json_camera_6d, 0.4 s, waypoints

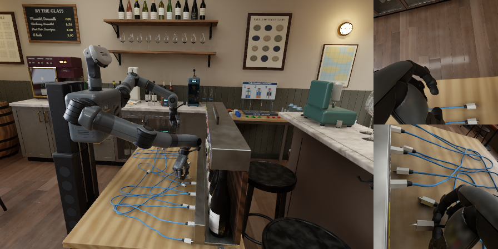R -14 313 1144, 23 94 26, -66 35 -67, 0, tips 16 36 106, 25 54 108, 6 44 70, -13 40 62. L -70 21 1543, 30 92 -26, 37 -37 -85, 11, tips 17 -27 107, 26 -65 109, 6 -44 75, -13 -40 67. Base. Camera 636, 2 -96 -28
{"right": {"position": [-0.014, 0.313, 1.144], "rotation": [0.718, 0.013, -0.696, -0.655, 0.350, -0.669], "gripper": 0.000, "thumb": [0.016, 0.036, 0.106], "index": [0.025, 0.054, 0.108], "middle": [0.006, 0.044, 0.070], "ring": [-0.013, 0.040, 0.062]}, "left": {"position": [-0.070, 0.021, 1.543], "rotation": [0.879, -0.160, 0.448, 0.369, -0.365, -0.855], "gripper": 0.011, "thumb": [0.017, -0.027, 0.107], "index": [0.026, -0.065, 0.109], "middle": [0.006, -0.044, 0.075], "ring": [-0.013, -0.040, 0.067]}, "base": [0.000, 0.000, 0.000]}

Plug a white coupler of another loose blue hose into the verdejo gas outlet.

{"right": {"position": [-0.029, 0.297, 1.151], "rotation": [0.803, 0.184, -0.567, -0.527, 0.663, -0.531], "gripper": 0.000, "thumb": [0.018, 0.045, 0.103], "index": [0.024, 0.044, 0.103], "middle": [0.006, 0.044, 0.065], "ring": [-0.013, 0.041, 0.058]}, "left": {"position": [-0.071, 0.021, 1.542], "rotation": [0.879, -0.161, 0.448, 0.369, -0.364, -0.855], "gripper": 0.011, "thumb": [0.017, -0.027, 0.107], "index": [0.026, -0.065, 0.110], "middle": [0.006, -0.043, 0.075], "ring": [-0.013, -0.040, 0.067]}, "base": [0.000, 0.000, 0.000]}
